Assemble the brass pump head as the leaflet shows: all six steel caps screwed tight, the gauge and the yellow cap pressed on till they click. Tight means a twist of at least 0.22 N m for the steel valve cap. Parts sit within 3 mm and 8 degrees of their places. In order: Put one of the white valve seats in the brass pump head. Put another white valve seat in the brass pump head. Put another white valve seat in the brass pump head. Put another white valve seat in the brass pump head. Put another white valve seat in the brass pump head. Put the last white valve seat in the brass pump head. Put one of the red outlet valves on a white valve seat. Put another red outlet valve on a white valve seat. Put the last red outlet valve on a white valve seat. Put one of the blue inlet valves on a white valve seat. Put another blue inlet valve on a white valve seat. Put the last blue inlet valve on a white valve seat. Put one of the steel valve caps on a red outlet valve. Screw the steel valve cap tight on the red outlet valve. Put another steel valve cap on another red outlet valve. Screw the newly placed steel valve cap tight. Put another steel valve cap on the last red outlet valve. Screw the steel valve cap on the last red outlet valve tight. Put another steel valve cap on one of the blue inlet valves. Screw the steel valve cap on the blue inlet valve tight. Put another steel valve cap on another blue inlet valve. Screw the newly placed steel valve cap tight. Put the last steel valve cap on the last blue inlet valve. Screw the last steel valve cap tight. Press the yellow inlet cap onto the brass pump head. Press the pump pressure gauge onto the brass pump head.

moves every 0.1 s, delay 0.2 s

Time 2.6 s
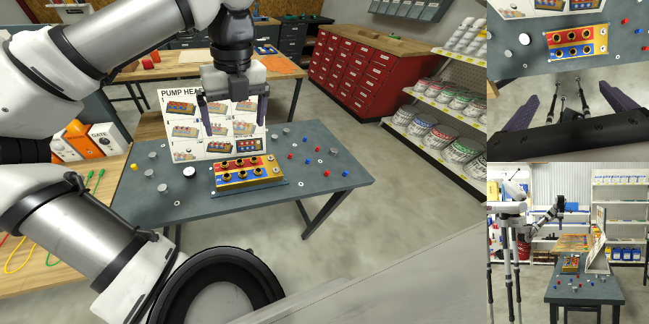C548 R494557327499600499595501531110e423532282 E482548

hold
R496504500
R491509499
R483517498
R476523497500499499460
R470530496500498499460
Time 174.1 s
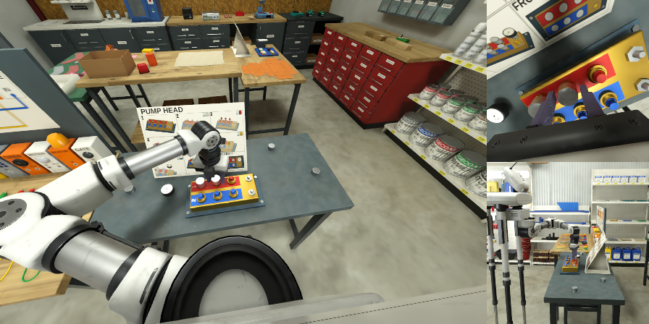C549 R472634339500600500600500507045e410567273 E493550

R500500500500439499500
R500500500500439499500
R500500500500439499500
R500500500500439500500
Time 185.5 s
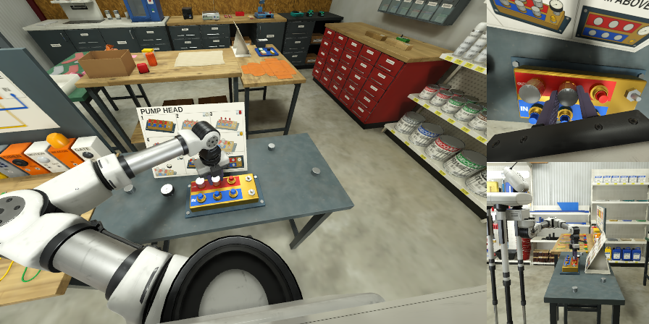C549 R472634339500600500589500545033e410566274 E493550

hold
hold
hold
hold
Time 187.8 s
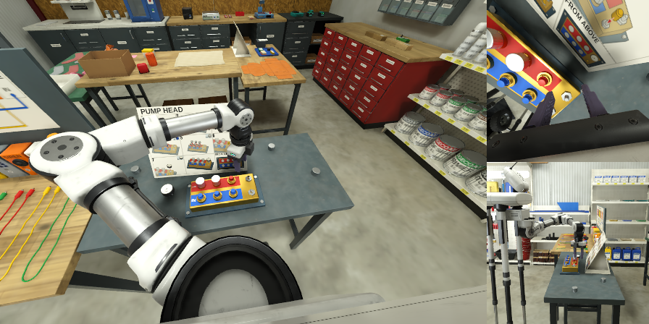C549 R501626354500600499528501596050e429556305 E493550

R536510537501465499500
R533510540500465500500
R529510543500464500500
R526509545501464499500
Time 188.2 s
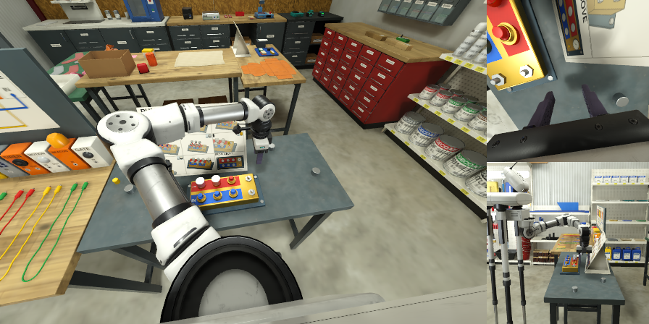C549 R517630369500600500477500597050e446558321 E493550

R523509545501464499500
R522510546501465500500
R520510542501468500500
R517511536501472499500
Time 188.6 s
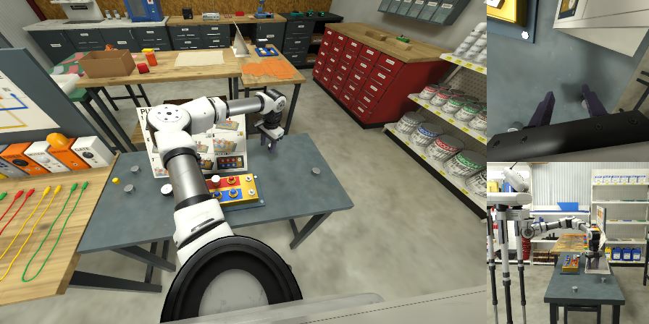C549 R528634387500600499431500572050e463562331 E493550

R511511525501481499500
R506512515500491500500
R501508507
R500503502501499500500
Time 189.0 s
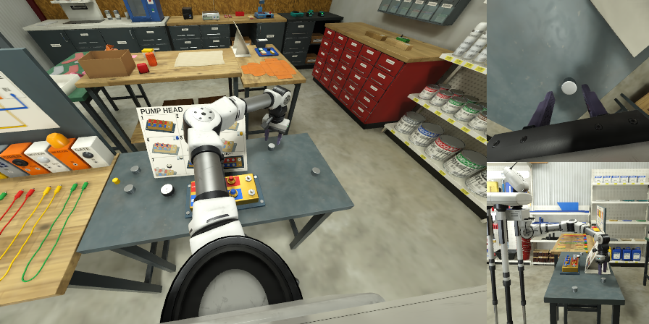C549 R535639401500600500410500544050e475566335 E493550

R499500500
R499500500
hold
hold
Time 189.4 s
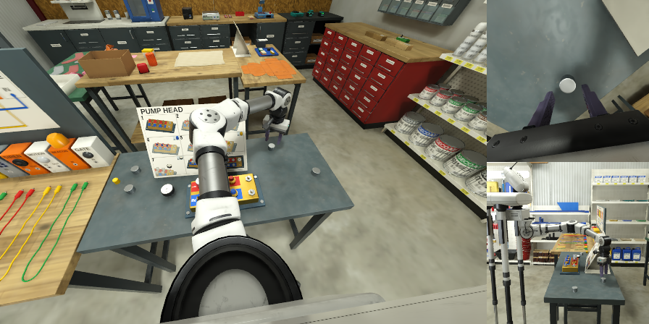C549 R535640402500600500410500543050e475567336 E493550

R500505499
R500509499
R500514499
R500515500
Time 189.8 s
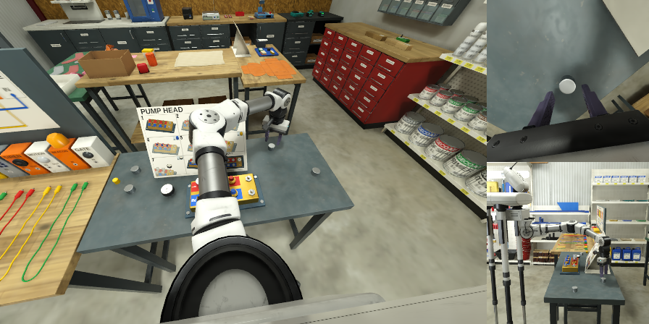C549 R535642401500600500410500543050e475568336 E493550

R500515500
R500513500
R500510500
R500507500
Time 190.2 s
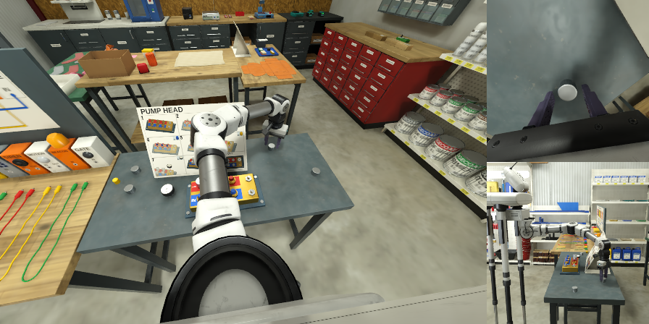C549 R535648401500600500410500543050e475571336 E493550

R500504500
hold
hold
R500500500500500500472
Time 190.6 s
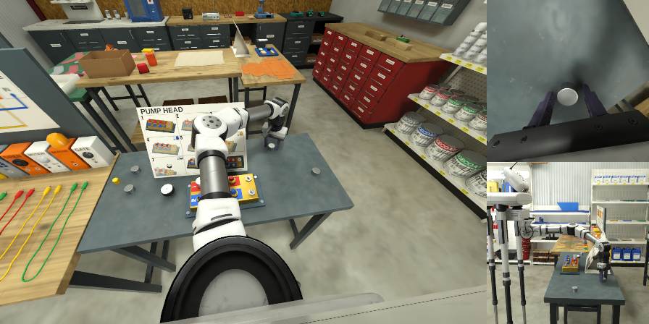C549 R535650401500600500410500543050e475572336 E493550

hold
hold
hold
hold
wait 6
